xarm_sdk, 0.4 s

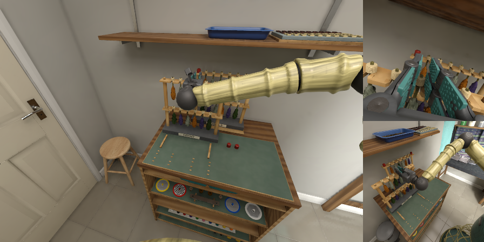R 835 91 397, 100 -3 0, -3 -100 0, 16. Camera 135 18 649, 78 17 -60, 21 -98 0
arm.set_servo_cartesian([834.7, 91.4, 397.3, 42.7, -89.8, 135.6])
arm.set_gripper_position(120)

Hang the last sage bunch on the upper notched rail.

arm.set_servo_cartesian([838.9, 91.6, 393.9, 44.9, -89.9, 133.4])
arm.set_gripper_position(204)
